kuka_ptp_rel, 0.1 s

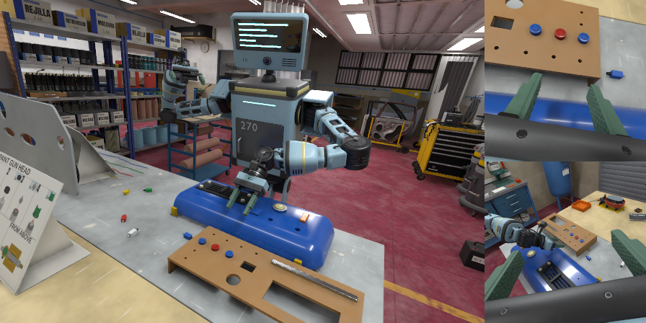R joints 58 61 4 135 -78 71 10, 345 -220 451, 57 77 -29, 81 -58 5, 110. L joints 83 43 -95 114 22 -68 -97, 535 168 68, 75 -5 -66, -7 -100 -1, 58. Torso joints 508. Base. Camera 1153 510 479, -83 -46 -33, -50 86 8

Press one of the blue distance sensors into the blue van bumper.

R: PTP_REL {A1 -0.01, A2 -0.02, A3 -0.04, A4 -0.05, A5 -0.02, A6 0.00, A7 -0.05}
L: PTP_REL {A1 0.29, A2 -2.61, A3 0.07, A4 -5.89, A5 1.36, A6 3.79, A7 -2.55}
L: GRIP(52.6)
